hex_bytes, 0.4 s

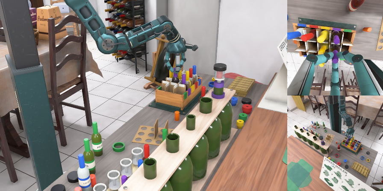R 134 575 1430, -1 100 0, -82 -1 -58, 11, tips 0 -13 152, 12 7 151, -13 7 152. Base. Camera 751, -2 44 90, 100 4 0

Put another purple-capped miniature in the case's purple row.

800800938800800800E948006DD8A69578BF8FD6968C8909800800800
